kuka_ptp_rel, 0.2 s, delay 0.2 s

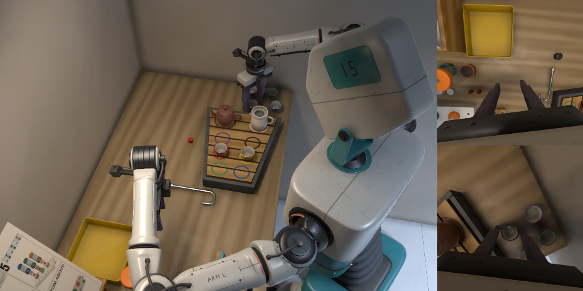R joints 106 40 -119 80 -74 75 44, 543 -276 28, 0 0 -100, -17 -99 0, 59. L joints 102 66 -85 110 -80 103 -95, 410 320 138, 0 0 -100, 64 -77 0, 56. Torso joints 292. Base. Camera -95 645 1159, 41 -47 -78, -76 -65 -1

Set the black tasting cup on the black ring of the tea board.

R: GRIP(40.8)
